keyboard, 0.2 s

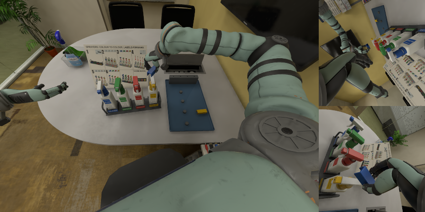R -20 346 441, 10 98 19, -90 1 44, 20, tips 13 24 104, 20 57 105, 5 56 105. L -394 311 283, -3 35 94, -100 0 -3, 73, tips 13 3 104, 18 -82 105, 3 -82 105. Base. Head -24 53. Camera 651, 3 84 54, 100 -3 0

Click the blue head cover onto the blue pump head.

R> a55 f4 s11 q8 x15
